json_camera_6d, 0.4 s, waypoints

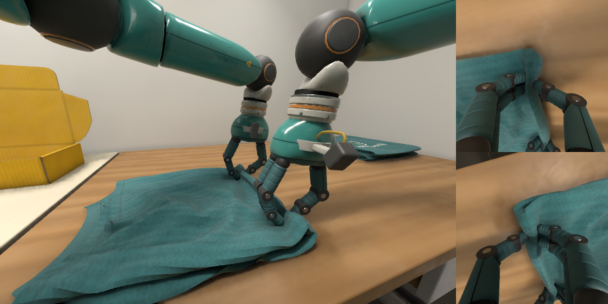R 92 97 257, -13 96 25, -99 -9 -14, 11, tips 0 -13 143, 12 15 145, -12 15 145. L 37 56 410, -13 96 24, 99 10 14, 5, tips 0 8 140, 12 -14 143, -12 -14 143. Base. Head 0 15. Camera 182, 0 -97 -26
{"right": {"position": [0.092, 0.097, 0.257], "rotation": [0.111, 0.264, -0.958, -0.986, -0.093, -0.140], "gripper": 0.011, "thumb": [0.000, -0.013, 0.143], "index": [0.012, 0.015, 0.145], "middle": [-0.012, 0.015, 0.145]}, "left": {"position": [0.037, 0.056, 0.410], "rotation": [-0.105, -0.259, 0.960, 0.985, 0.102, 0.136], "gripper": 0.005, "thumb": [0.000, 0.008, 0.140], "index": [0.012, -0.014, 0.143], "middle": [-0.012, -0.014, 0.143]}, "base": [0.000, 0.000, 0.000], "head": [-0.001, 0.263]}

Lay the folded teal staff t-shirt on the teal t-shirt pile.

{"right": {"position": [0.088, 0.099, 0.257], "rotation": [0.111, 0.263, -0.958, -0.986, -0.090, -0.139], "gripper": 0.000, "thumb": [0.000, -0.006, 0.141], "index": [0.012, 0.008, 0.144], "middle": [-0.012, 0.008, 0.143]}, "left": {"position": [0.033, 0.056, 0.409], "rotation": [-0.106, -0.257, 0.961, 0.986, 0.099, 0.135], "gripper": 0.000, "thumb": [0.000, 0.002, 0.138], "index": [0.012, -0.005, 0.141], "middle": [-0.012, -0.005, 0.142]}, "base": [0.000, 0.000, 0.000], "head": [-0.001, 0.263]}
